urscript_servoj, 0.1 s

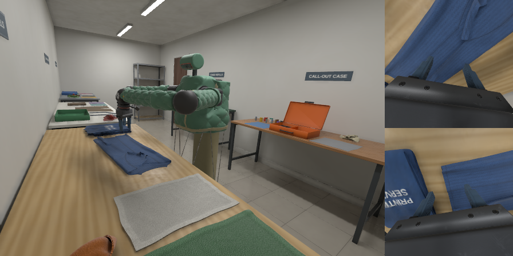R joints 84 70 -90 134 85 -87 64, 553 -310 923, 0 0 -100, 0 100 0, 73. L joints 91 33 -91 116 90 -89 27, 652 10 963, -1 0 -100, 83 56 0, 73. Torso joints 631. Base. Camera 1086 1147 1264, -65 -72 -24, -75 66 6
servoj([1.4703, 1.2243, -1.5630, 2.3315, 1.4797, -1.5264, 1.1087]) # right
rq_move(87) # right
servoj([1.5812, 0.5687, -1.5917, 2.0169, 1.5689, -1.5556, 0.4681]) # left
rq_move(86) # left
set_torso([0.631])
set_base([0.000, 0.000, 0.0000])

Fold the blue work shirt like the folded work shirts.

servoj([1.4670, 1.2231, -1.5652, 2.3364, 1.4747, -1.5245, 1.1159]) # right
rq_move(93) # right
servoj([1.5786, 0.4918, -1.6020, 1.9524, 1.5584, -1.5397, 0.6203]) # left
rq_move(93) # left
set_torso([0.627])
set_base([0.000, 0.000, -0.0002])
